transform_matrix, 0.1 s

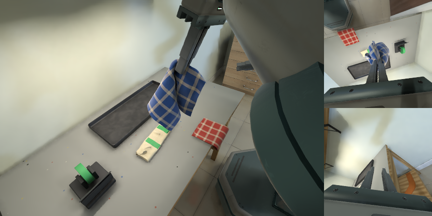R 431 -220 903, 88 40 -24, -2 -47 -88, 29. L 454 410 1175, 29 14 -94, 9 98 18, 4. Base. Camera 259 740 1378, 47 -57 -67, -79 -61 -5
right matrix: 0.466 -0.023 0.884 0.431 -0.784 -0.474 0.401 -0.220 0.410 -0.880 -0.239 0.903; gripper: 0.029
left matrix: -0.951 0.093 0.295 0.454 0.139 0.980 0.142 0.410 -0.276 0.176 -0.945 1.175; gripper: 0.004
base: 0.000 0.000 0.000

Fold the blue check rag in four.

right matrix: 0.475 0.004 0.880 0.431 -0.766 -0.490 0.416 -0.219 0.433 -0.872 -0.229 0.904
left matrix: -0.952 0.093 0.292 0.455 0.138 0.981 0.138 0.402 -0.274 0.172 -0.946 1.175; gripper: 0.007
